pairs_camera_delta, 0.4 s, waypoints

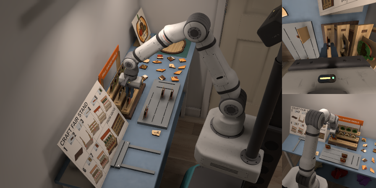R -60 5 1696, -7 73 68, -96 -24 16, 12. Camera 2010, -1 -76 -65

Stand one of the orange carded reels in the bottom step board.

position x=+1 y=+3 z=+2 grip=-12
